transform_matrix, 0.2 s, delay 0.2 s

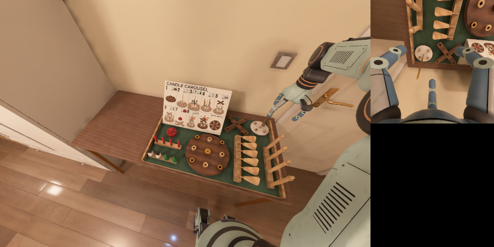R 534 -109 305, -1 0 -100, 42 91 0, 105, tips 0 -64 147, 51 30 147, -51 30 147. Base. Camera 43 228 743, 57 15 -81, 25 -97 0
matrix: -0.906 0.422 -0.007 0.534 0.422 0.907 0.001 -0.109 0.007 -0.002 -1.000 0.305; gripper: 0.105; thumb: 0.000 -0.064 0.147; index: 0.051 0.030 0.147; middle: -0.051 0.030 0.147
base: 0.000 0.000 0.000

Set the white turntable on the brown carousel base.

matrix: -0.722 0.692 0.004 0.627 0.692 0.722 -0.007 -0.150 -0.008 -0.003 -1.000 0.293; gripper: 0.075; thumb: 0.000 -0.052 0.147; index: 0.035 0.020 0.147; middle: -0.035 0.020 0.147
